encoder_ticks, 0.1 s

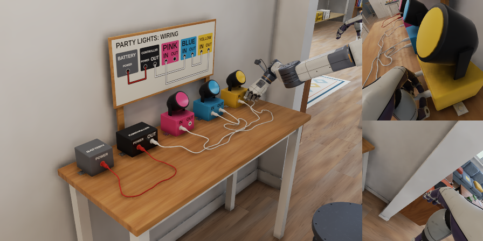R joints -10 60 48 130 72 -101 16, 376 -442 1110, 0 0 -100, 100 0 0, 96, tips 15 -12 123, 21 106 124, 4 106 125, -13 107 122, -28 104 102. L joints 60 10 -82 64 25 -98 153, 652 114 827, 40 -4 -92, -2 -100 3, 2, tips 16 -34 106, 19 -57 109, 7 -45 63, -10 -43 56, -22 -42 51. Torso joints 735. Base. Camera -226 1635 1519, 60 -68 -43, -75 -67 1
1939,2729,2589,3527,2872,904,2231,96,15,-12,123,21,106,124,4,106,125,-13,107,122,-28,104,102,2731,2158,1118,2777,2333,932,3787,2,16,-34,106,19,-57,109,7,-45,63,-10,-43,56,-22,-42,51,735,0,0,2048

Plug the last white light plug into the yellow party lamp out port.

1939,2730,2587,3526,2872,905,2231,96,15,-12,123,21,106,124,4,106,125,-13,107,122,-28,104,102,2732,2157,1119,2772,2332,936,3786,7,17,-29,107,19,-61,108,7,-45,63,-10,-43,56,-22,-42,51,735,0,0,2048
